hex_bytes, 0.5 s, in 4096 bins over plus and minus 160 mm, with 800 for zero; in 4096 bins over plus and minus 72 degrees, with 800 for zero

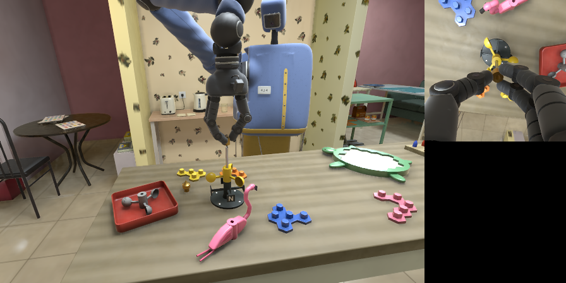R 36 195 586, 0 100 0, -97 0 -24, 7, tips 0 -15 176, 15 15 178, -15 13 178. Camera 403, -1 34 94, 100 4 0

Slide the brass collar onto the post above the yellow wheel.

8037FB890800800800FFF800800800800800800800800800
